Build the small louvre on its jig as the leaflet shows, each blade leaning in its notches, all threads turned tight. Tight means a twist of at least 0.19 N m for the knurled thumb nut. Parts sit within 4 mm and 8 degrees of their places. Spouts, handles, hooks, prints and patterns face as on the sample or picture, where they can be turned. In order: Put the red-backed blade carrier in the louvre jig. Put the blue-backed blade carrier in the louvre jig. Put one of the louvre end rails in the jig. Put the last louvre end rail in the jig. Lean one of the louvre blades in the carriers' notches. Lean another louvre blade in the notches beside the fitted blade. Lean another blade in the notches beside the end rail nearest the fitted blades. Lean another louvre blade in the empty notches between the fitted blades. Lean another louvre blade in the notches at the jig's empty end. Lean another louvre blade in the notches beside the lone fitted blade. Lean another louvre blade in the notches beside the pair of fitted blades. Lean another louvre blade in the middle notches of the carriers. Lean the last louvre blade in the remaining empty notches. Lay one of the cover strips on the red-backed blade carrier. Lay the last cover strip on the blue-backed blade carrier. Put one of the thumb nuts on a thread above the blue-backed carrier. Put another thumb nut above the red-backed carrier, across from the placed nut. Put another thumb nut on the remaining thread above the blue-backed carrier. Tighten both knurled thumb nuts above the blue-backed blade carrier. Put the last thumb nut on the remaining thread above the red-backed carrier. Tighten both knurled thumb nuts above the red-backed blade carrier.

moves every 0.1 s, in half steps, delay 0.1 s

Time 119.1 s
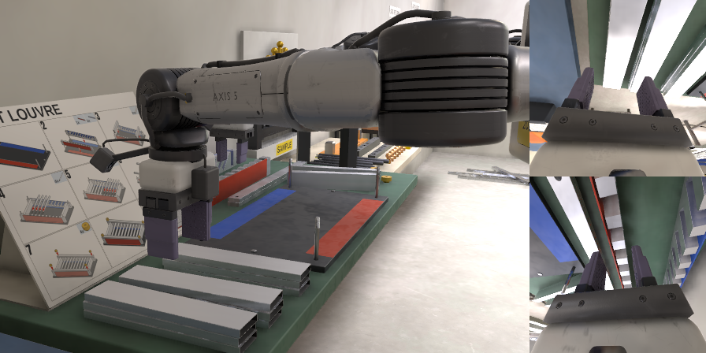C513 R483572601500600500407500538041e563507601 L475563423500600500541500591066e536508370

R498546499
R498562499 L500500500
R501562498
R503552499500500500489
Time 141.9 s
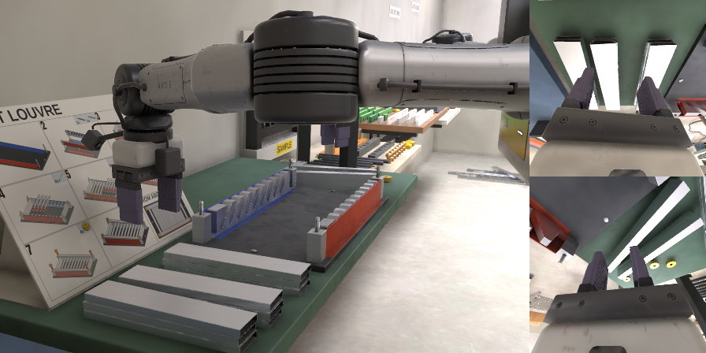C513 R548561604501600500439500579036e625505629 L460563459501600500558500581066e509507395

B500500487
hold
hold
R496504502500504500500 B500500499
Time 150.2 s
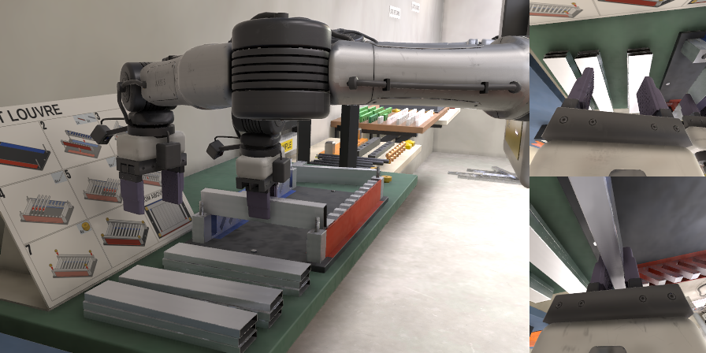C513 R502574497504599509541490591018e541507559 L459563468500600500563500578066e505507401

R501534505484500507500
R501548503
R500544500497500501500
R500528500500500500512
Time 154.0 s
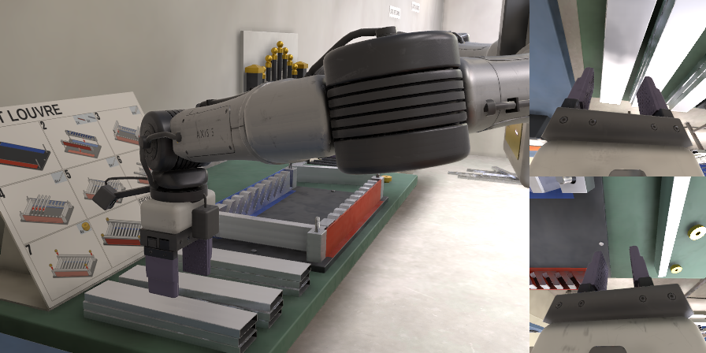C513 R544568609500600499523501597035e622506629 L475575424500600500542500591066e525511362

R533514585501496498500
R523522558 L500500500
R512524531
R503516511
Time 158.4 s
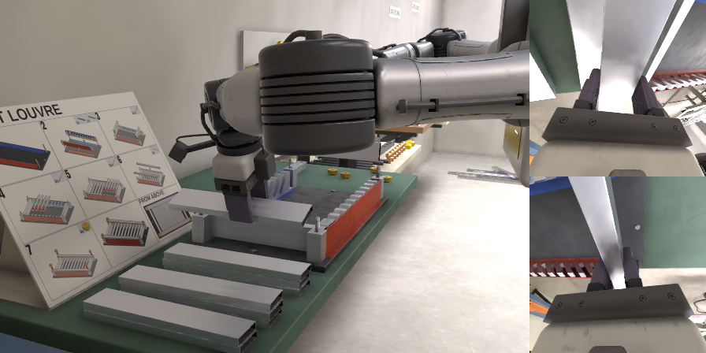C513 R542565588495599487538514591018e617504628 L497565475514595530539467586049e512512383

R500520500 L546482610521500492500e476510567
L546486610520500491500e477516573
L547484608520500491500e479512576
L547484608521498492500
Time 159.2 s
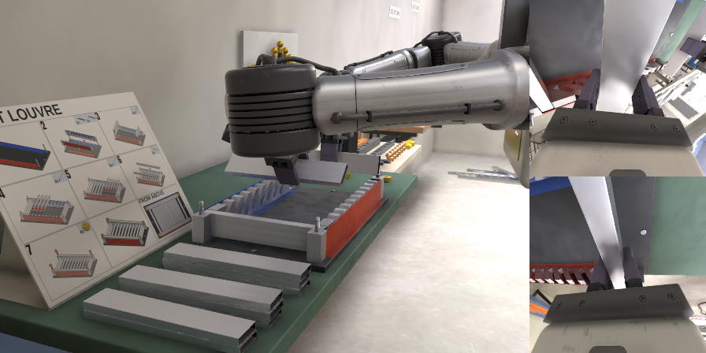C513 R541570587494599486539515591018e616505628 L518559521525580554532440574049e503519414

L541524595519500493500e506532576
L534540579513498494500e511542567
L519546549507498497500e510538541
L507538523
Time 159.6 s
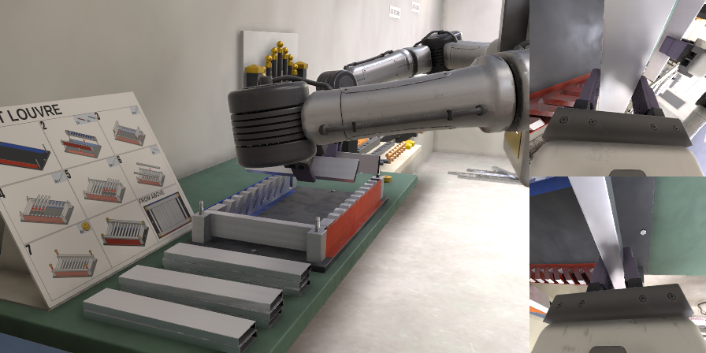C513 R541570587494599486539515591018e616505628 L527563541529572563529430566049e504526431

L498522503502500501500
hold
hold
hold
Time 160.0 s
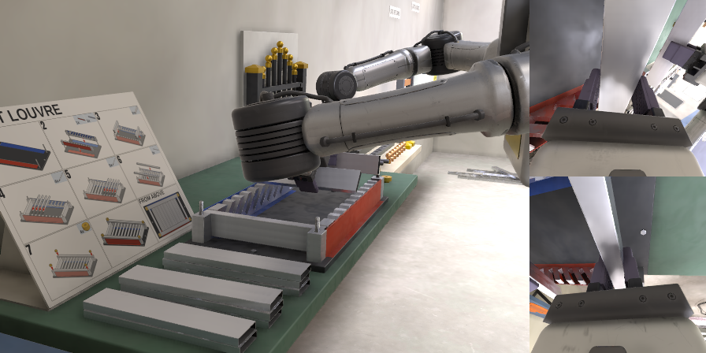C513 R541570587494599486539515591018e616505628 L528568544529571564528429565049e505530434

hold
hold
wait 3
R500506500500502500500
R500514500
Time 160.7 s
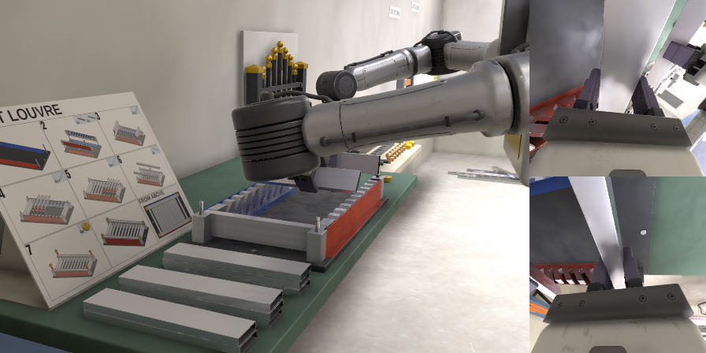C513 R541570587494599486539515591018e616505628 L528568544529571564528429565049e505530434

R500516500500502500500
R500512500
R501508505
R502504508503500499500
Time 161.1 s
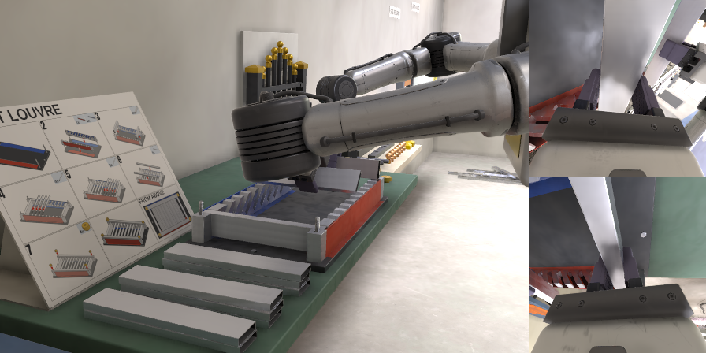C513 R541573587494599486540515590018e615506628 L528568544529571564528429565049e505530433

R501502505505500499500
R500502500509500496500
R499508497516500493500
R499516497520500491500
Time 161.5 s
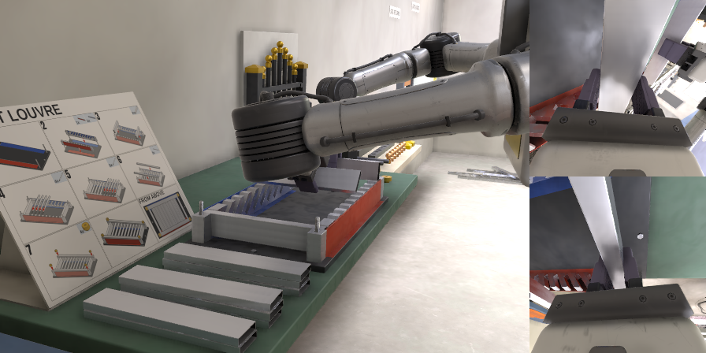C513 R542574588495599490540511591018e615506628 L528568544529571564528429565049e505530433

R498534499514500492500
R498548499507500497500 L498498499
R501544498
R501526498500500500512
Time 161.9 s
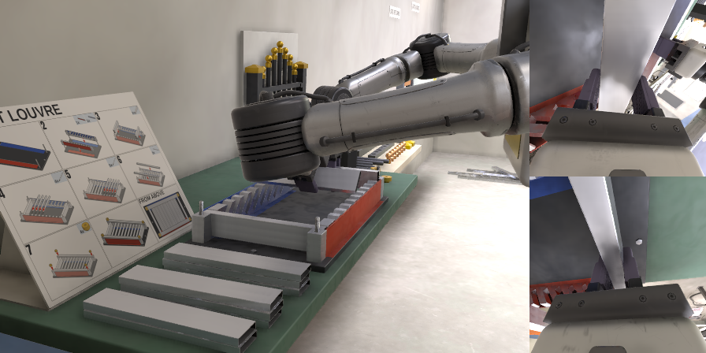C513 R541581587500600500541500591018e608508626 L528568544529571564528429565049e505530433

R500512500
hold
hold
L500500500
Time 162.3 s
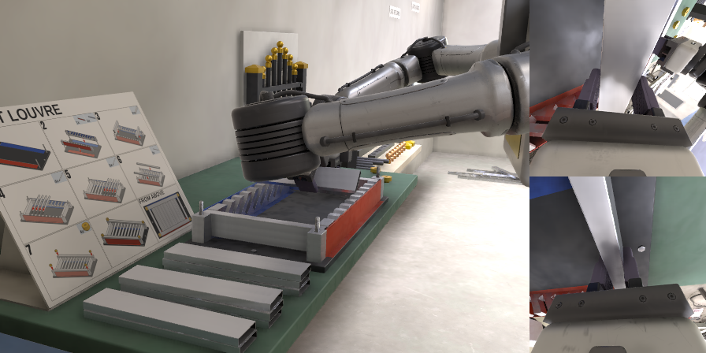C513 R542584587500600500541500591022e607509626 L528568544529571564528429565049e505529433

hold
hold
hold
R500484500 L499504495
R500466500 L496512488
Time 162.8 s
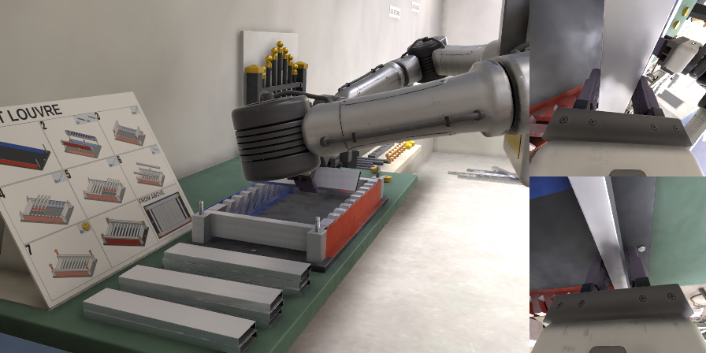C513 R542584587500600500541500591030e608509626 L528568544529571564528429565049e505530433

R497448498493500503500 L490524478
R495438497486500508496 L486534468
R491446492475500511500 L484540465
R487460487468500514500 L484540465
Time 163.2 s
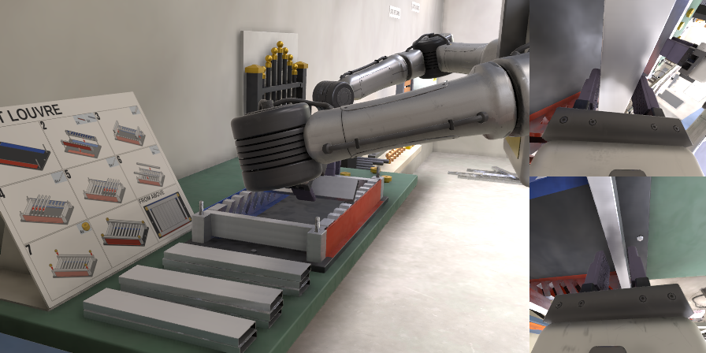C513 R541574587498600495541506591030e612506627 L526573540529571564528429565049e505532429

R482470484466500514500 L486534468
R478470482466500517500 L489526475
R476472481466500517500 L491516483
R476474481465500516500 L494510491
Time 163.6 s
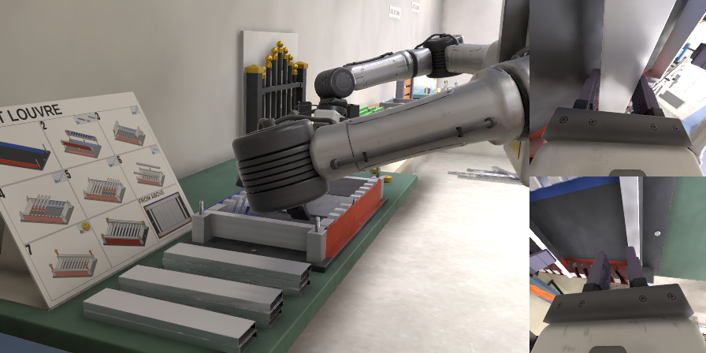C513 R538567584487595471539531587026e617507628 L523580533529571564528429565049e506537422

R475474480465500516500 L498504496
R475474480465500516500
R475474480467500515500e502506501
R477476484471500513500e500504500
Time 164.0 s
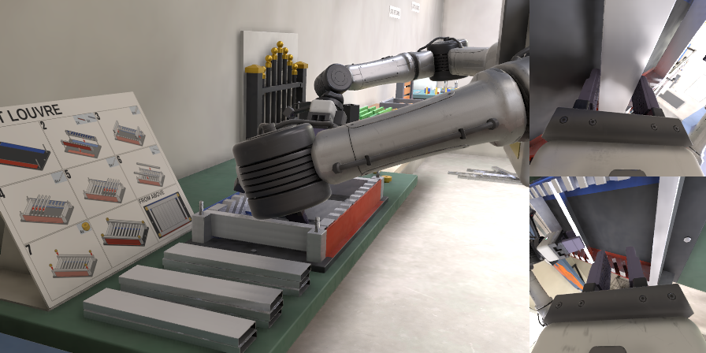C513 R532561579477582448534557575026e620510628 L522582532529571564528429565049e507537421

R479478488480500509500
R484484488487500506500 L500500500502500501510
R491490492 L500500500500500500505
L500500500500500500500
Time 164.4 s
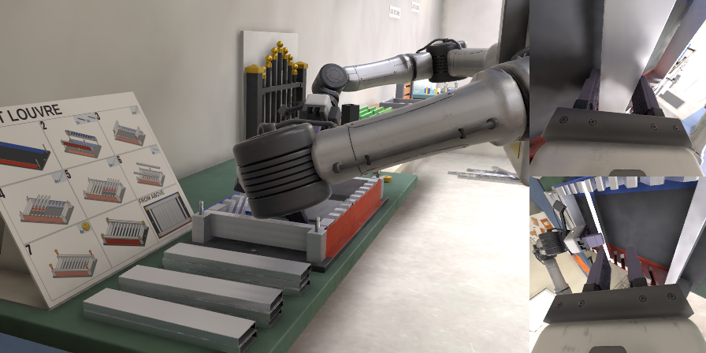C513 R528557576471571436529570565026e619510628 L522582532529571565528429565049e507537421

hold
hold
hold
hold
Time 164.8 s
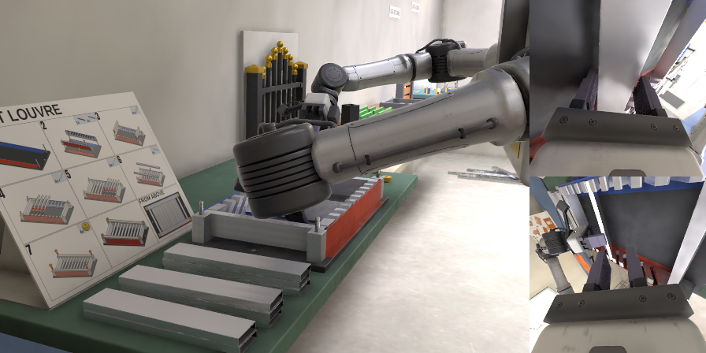C513 R528556576471571436529571565026e619510628 L522582532529571565528429565054e507537421

hold
hold
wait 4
L496488491
L491470480500500500509e494476480
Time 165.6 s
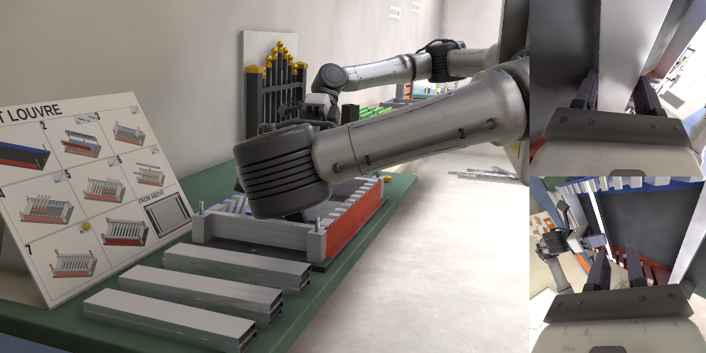C513 R528556576471571436529571565026e619510628 L522582532529571565528429565054e507537421

L485442470496500502500e488454474
L482424464491500504500e487442471
L476436443485502505500e492444460
L466462421481502507500e497448442
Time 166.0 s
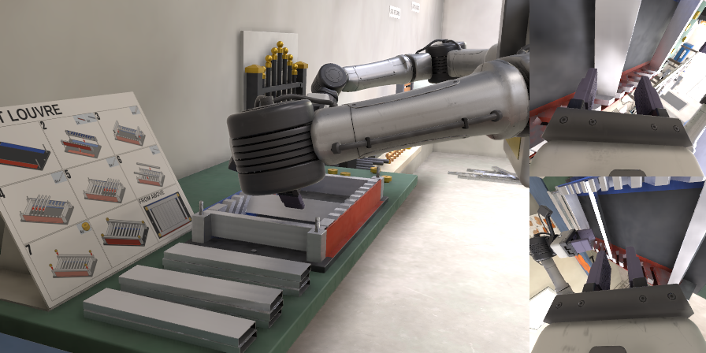C513 R528556576471571436529571565026e619511628 L519569525527574562530433568062e505529416

L457488401480500509500
L452502394479500511500
L453510392478500510500
L453510392478502510500e517472429
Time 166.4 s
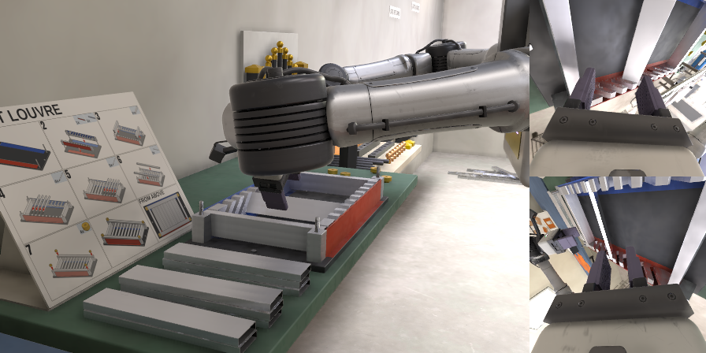C513 R528556576471571436529571565026e619511628 L510567504522584550534445576063e505521402

L453510392478502510500
L451510391478500510500
L451508391478500510500
L451508391478500510500
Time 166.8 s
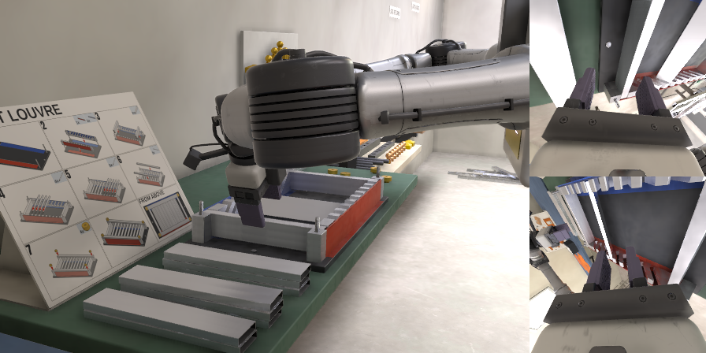C513 R528556576471571436529571565026e619511628 L500569481516592536538461584063e510516387

L451508391478500510500e527482448
L451510391478500510500e527482451
Re499496502 L451508391478500510500e528484454
R500502500 L451510391478500510500e527486456
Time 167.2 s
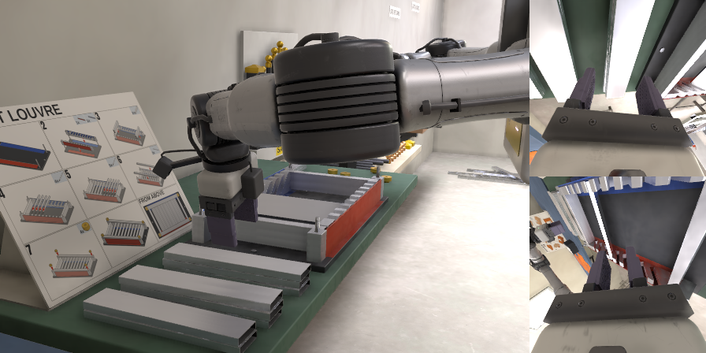C513 R528556576471571436529571565026e619510628 L490570458509597521540477589063e516512375

L451506391478500510500
L453508392479500508500
L453514399481500507500
L461524411486502508500
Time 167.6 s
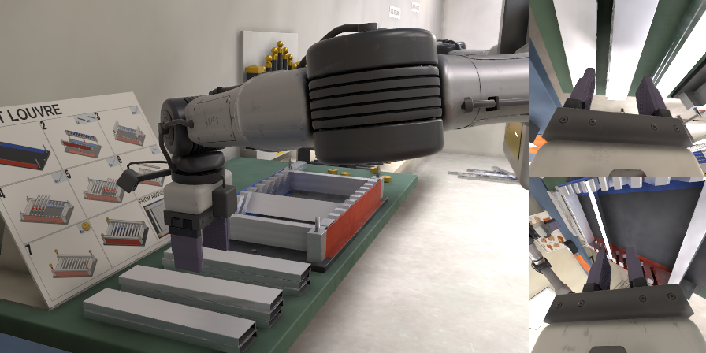C513 R528556576471571436529571565026e619511628 L480572434503600506541494591063e522511366

L473528440490502505500
L488528469
L495520492
hold
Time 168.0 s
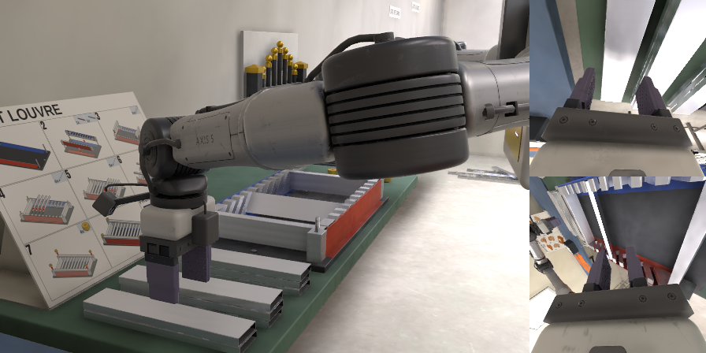C513 R528556576471571436529571565026e619511628 L475578423500600500542500591063e525512362

hold
hold
L500510500500498500500
L499524502e498504503
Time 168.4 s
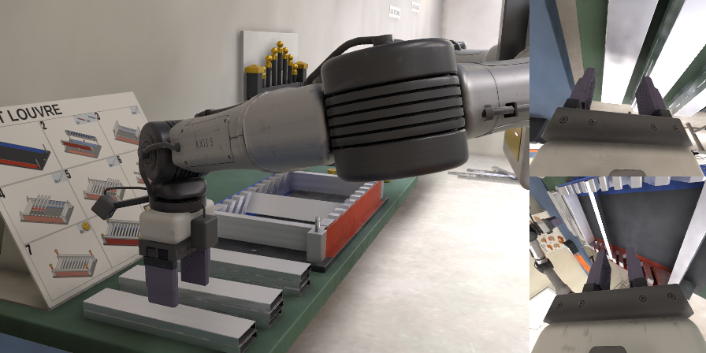C513 R528556576471571436529571565026e619511628 L475578423500600500542500591063e525513362

L499538502e492506509
L499542502502500501494
L500536500
L501520498
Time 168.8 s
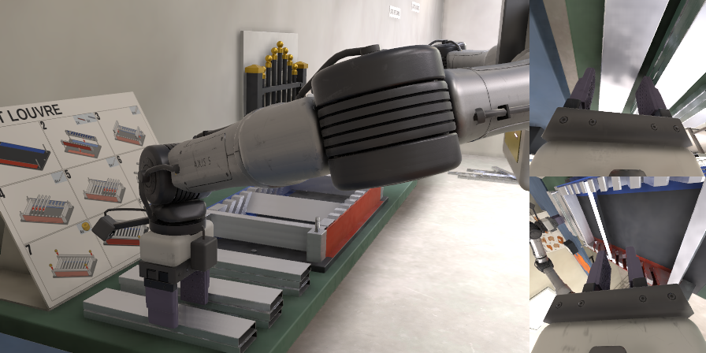C513 R528556576471571436529571565026e619511628 L475586424500600500541500591063e524514363

L498510499
hold
hold
L502500501498500499484
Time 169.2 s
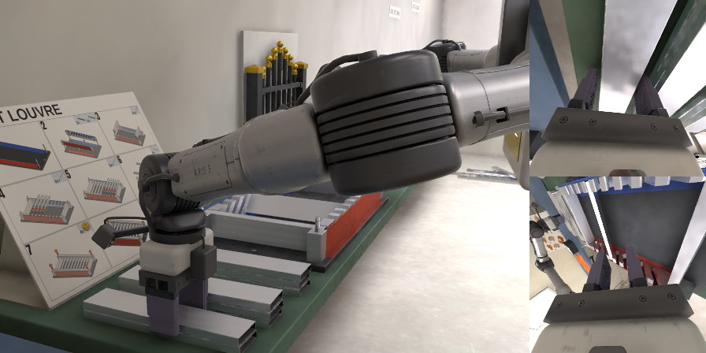C513 R528556576471571436529571565026e619511628 L475588423500600500541500591057e524515364

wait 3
L500500500500500500492
hold
hold
L500484500500500500490
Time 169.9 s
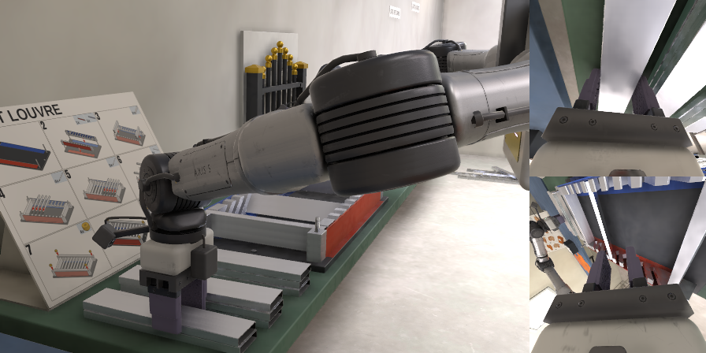C513 R528556576471571436529571565026e619511628 L475588424500600500541500591049e524515364

L501464503501500498500
L506436518505500499500
L514418534509500496500
L527418560514500492500
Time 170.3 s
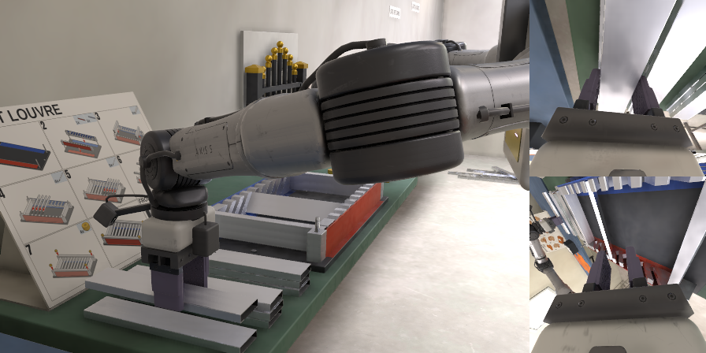C513 R528556576471571436529571565026e619511628 L476578426501600502541498591049e524513363

Re499500502 L535432582519500493500e485478517
L541448595520500491500
L545460600520500491500
L546470602520500491500
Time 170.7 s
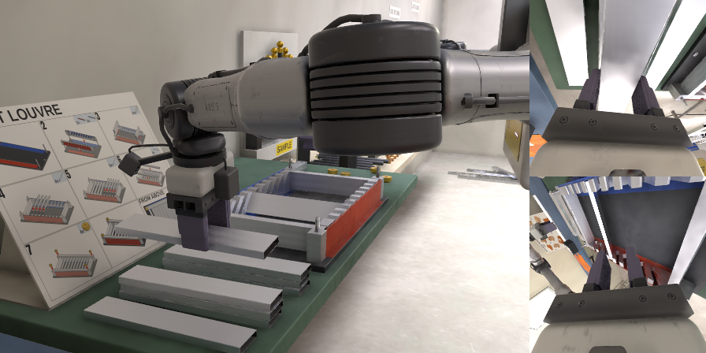C513 R528556576471571436529571565026e619511628 L483565443507599515541484590049e522509366

L546478605520500491500e470496545
L547484608520500491500
L546486605520498491500
L546488605521500492500
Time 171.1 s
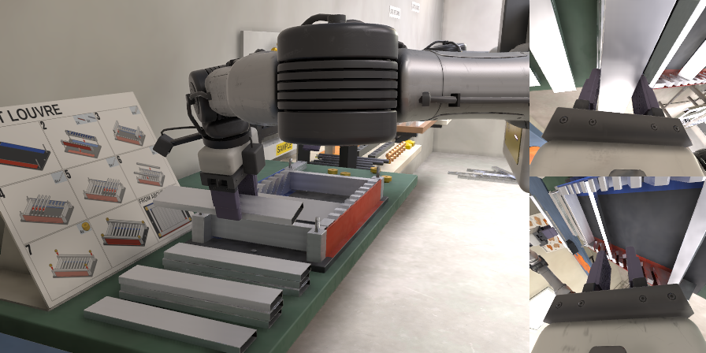C513 R528556576471571436529571565026e619512628 L493561466513595528539469587049e516509375

L546492605521500492500
L547494608520500491500e471508564
L547492608519500493500
L546492605519500493500
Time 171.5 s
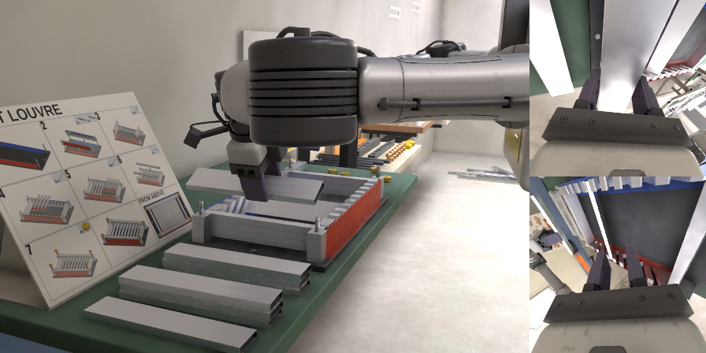C513 R528556576471571436529571565026e619511628 L503559488519589541536455581049e510511387

L546494605520500491500
L546494605521500492500
L545496607521498492500e485520580
L546504605520498491500e488520582
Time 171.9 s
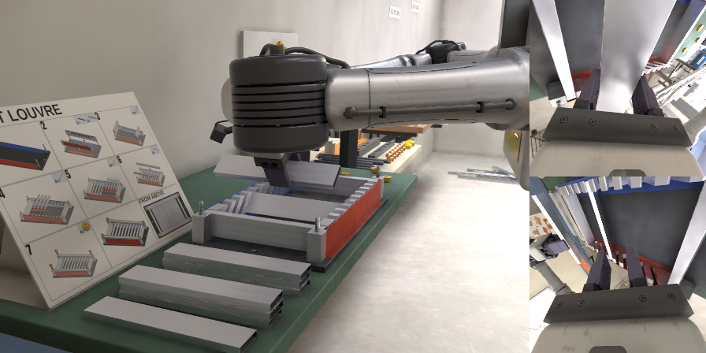C513 R528556576471571436529571565026e619511628 L513557511524581553533441574049e505515403

L544514601519500493500
L538530591518500494500
L532544575514500497500
L520546547508500498500
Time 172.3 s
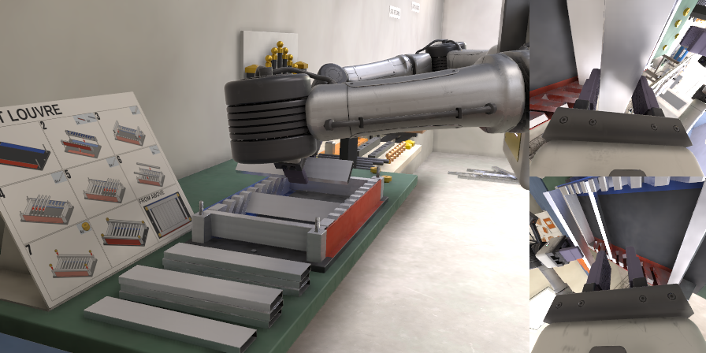C513 R528556576471571436529571565026e619511628 L522562531529572563529431566049e503521419

L507538519
L498522503
hold
hold
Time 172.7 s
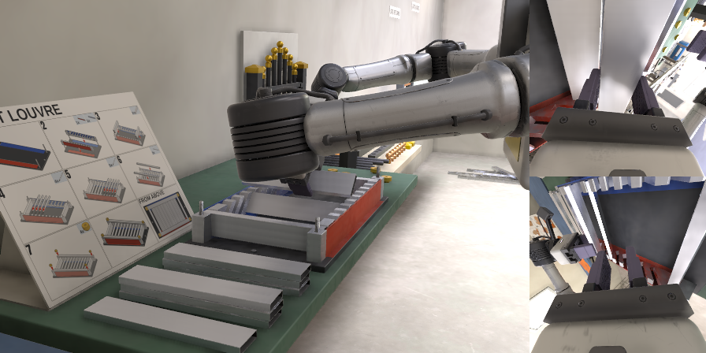C513 R528556576471571436529571565026e619511628 L524568536529570565528429564049e504528425

hold
L497506493
L494514487
L490524478e501506479
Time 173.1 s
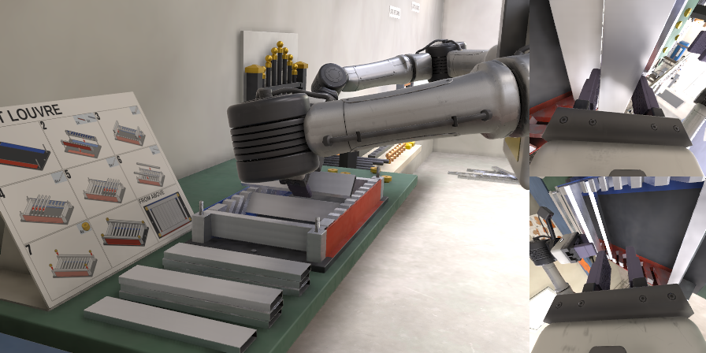C513 R528556576471571436529571565026e619511628 L524569535529571565529429565049e504528425

L486534468
L482538464
L485542463
L486534468
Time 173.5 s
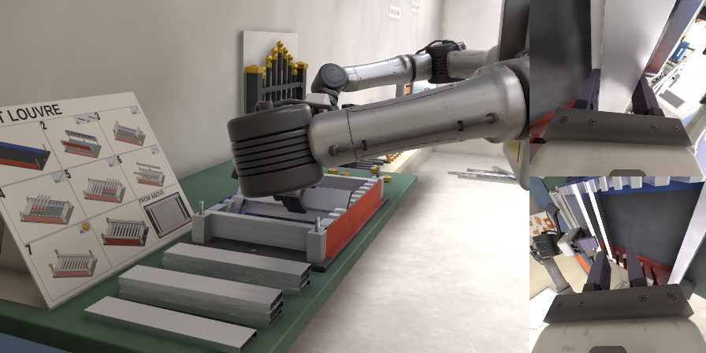C513 R528556576471571436529571565026e619511628 L521576529529571565529429564049e504531419

L489528475
L491518483
L495510492500500500510
L498504496500500500506
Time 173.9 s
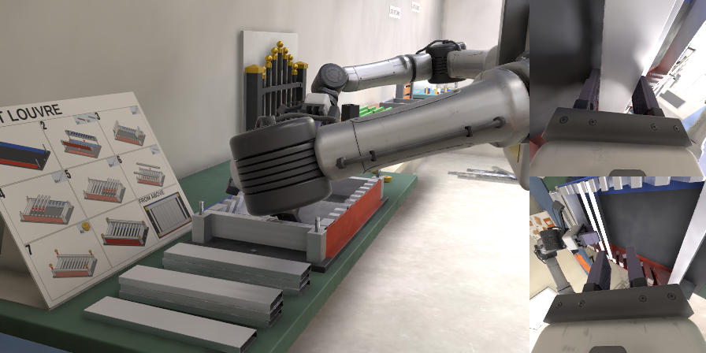C513 R528556576471571436529571565026e619511628 L519581524529571565529429565049e506534414

hold
L500500500
hold
hold
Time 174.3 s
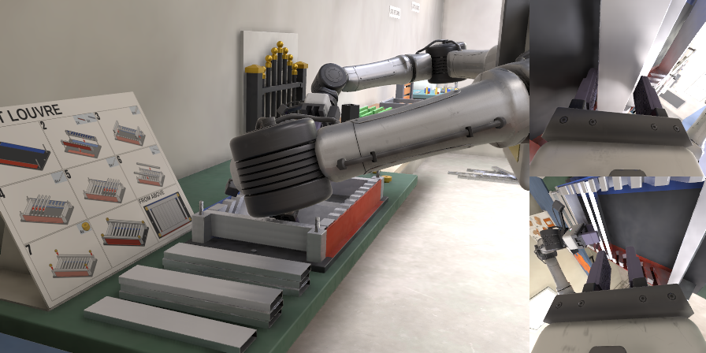C513 R528556576471571436529571565026e619511628 L519582523529571565529429565055e506535413

hold
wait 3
R496500488 L496490491
R488500474 L491474480500500500508
R476500448 L486448473496500502500
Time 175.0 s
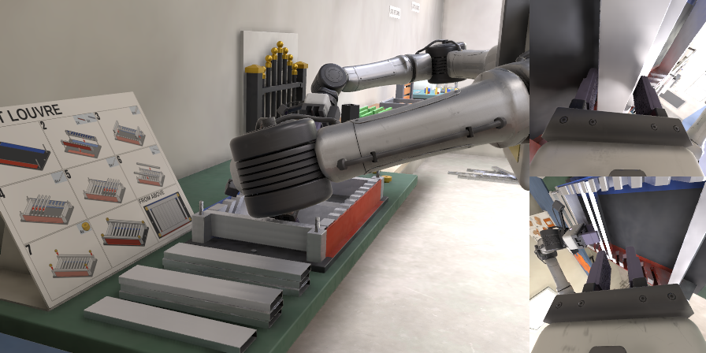C513 R528556575471571436529571565026e618511628 L518581523529571565529429565055e506534412

R466500425 L483430466491500504500e491440476
R460500412 L476434451487500506500
R457500409e424488479 L470454433481500507500e501466475
R458500407e419486475 L465482415479500508500e507460446
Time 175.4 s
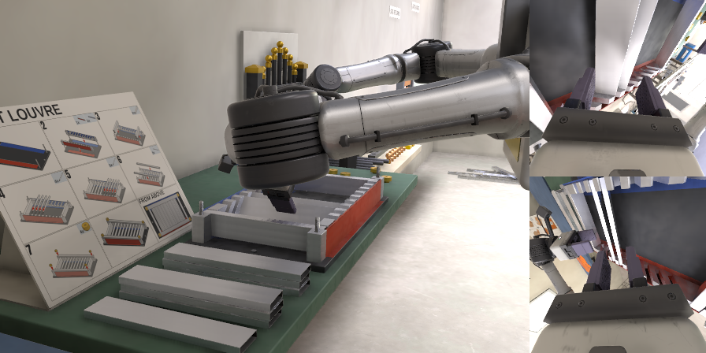C513 R521556561471571436529570565026e607511626 L515569515527575561530434568063e505524406

R461500411e422490471 L460502403480500509500
R463500414e425490466 L454510398479502511500
R465502423e430486465 L454514398478502510500
R475500445e449490472 L456516399478500510500
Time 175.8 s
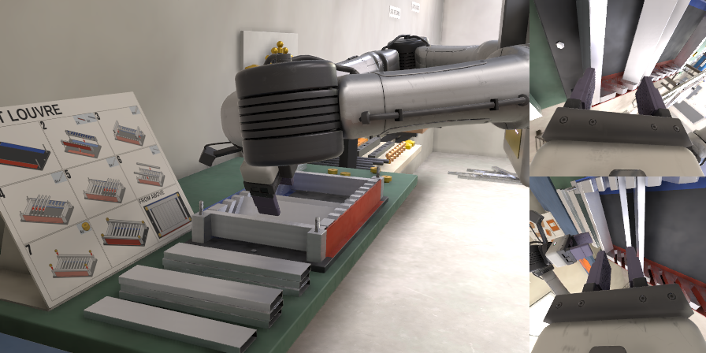C513 R513556542471571435529571565026e590508620 L506567496521585549535447577063e507517393

R485496467 L456512399478500510500
R495500485 L456514399478500510500e524482449
L454512398478500510500e525478452
L454512398478500510500
